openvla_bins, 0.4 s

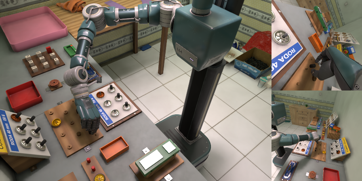R -189 158 864, -20 87 46, 71 45 -54, 13, tips 15 27 124, 15 66 126, 7 44 74, -10 40 66, -21 39 59. Base. Camera 765, 0 -70 -71

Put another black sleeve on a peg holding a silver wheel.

128 131 131 128 128 128 8 127 130 128 129 123 128 128 128 128 128 128 128 128 128 128 128 128 128
